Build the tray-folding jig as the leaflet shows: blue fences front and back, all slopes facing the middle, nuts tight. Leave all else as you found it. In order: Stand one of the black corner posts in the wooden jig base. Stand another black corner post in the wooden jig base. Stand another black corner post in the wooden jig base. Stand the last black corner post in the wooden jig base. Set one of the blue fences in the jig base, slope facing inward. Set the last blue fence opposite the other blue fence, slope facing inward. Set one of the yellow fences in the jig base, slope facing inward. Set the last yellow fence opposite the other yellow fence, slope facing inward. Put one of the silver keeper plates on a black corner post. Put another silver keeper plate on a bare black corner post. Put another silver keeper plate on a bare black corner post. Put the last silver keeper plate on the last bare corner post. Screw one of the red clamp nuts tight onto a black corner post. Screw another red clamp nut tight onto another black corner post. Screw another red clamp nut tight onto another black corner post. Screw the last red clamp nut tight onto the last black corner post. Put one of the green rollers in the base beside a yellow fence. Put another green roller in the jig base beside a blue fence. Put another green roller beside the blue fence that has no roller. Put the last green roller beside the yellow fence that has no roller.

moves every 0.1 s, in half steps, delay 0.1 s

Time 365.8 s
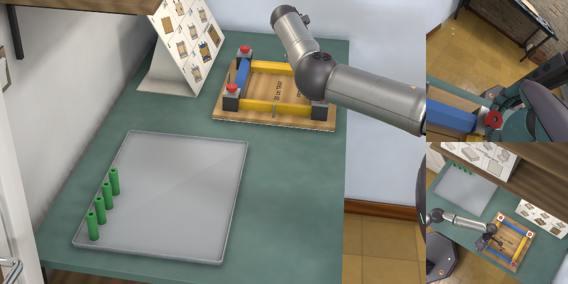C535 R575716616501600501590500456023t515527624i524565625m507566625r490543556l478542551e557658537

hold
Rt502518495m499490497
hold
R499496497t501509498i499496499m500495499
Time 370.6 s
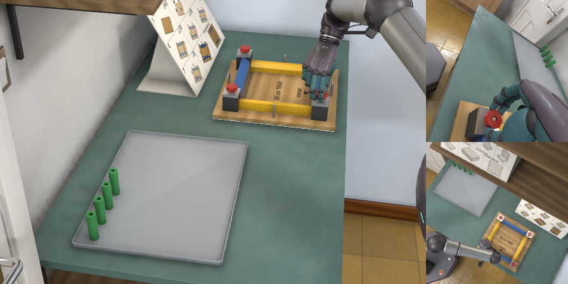C535 R575715616500600500448500414027t515526625i524568626m506568625r490540566l478539560e594632560

R503498497500524500500t501508498i499495499m500497499l501500499
R503498499500548500500t502523492i498488496m500492496r500500497l501500498
R503498499500580500500t503526491i498487496m500491496l501500497
R503498499499606502500t503522494i498489497r500500497e509426467
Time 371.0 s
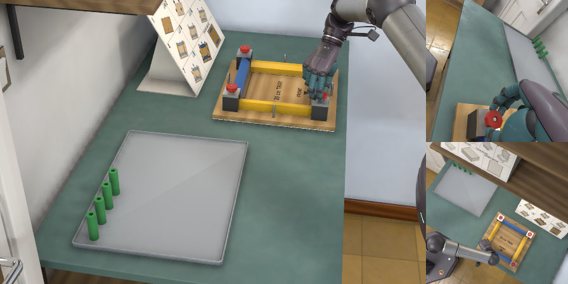C535 R575716616500600500434500425023t514528624i524566625m506567625r490540565l479539559e595629560

R501496496499622502500t503520494r500500497l501500497
R501496496500628500500t502519494r500500497
R501498496500630500500t502518494i499490497m499492497l501501497e486416436
R501498496500630500500t502519494r500500497
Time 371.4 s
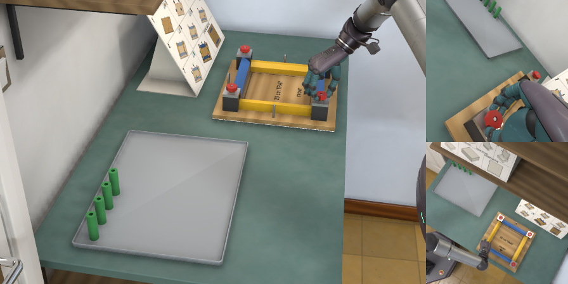C535 R575716616500600499401500485023t515528624i524566625m506567625r490540561l479539555e596616553

R501498496502630501500t503521493i498489497m500492497l500500498
R501496496500630500500t503523493m500491497r500501497l500500498
R501496496501630498500e457452424
R501498496501628498500l500501499
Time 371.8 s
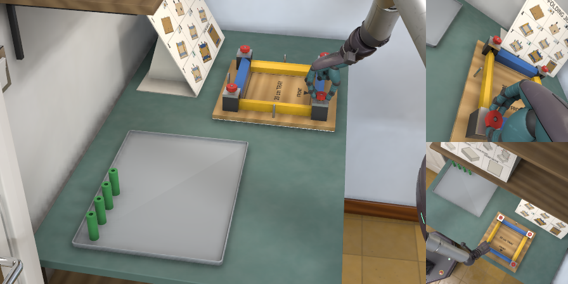C535 R575716616499600499418500558023t514528624i524566625m506567625r491541558l479539553e593604542

R501498496501612498500t504522493r499501499l500501499
R501498496501594498500t504520494
R501498496501580498500t504518495m500491497r499501499l500501499e423516446
R499500497501570498500t503517495i498489497r500501499
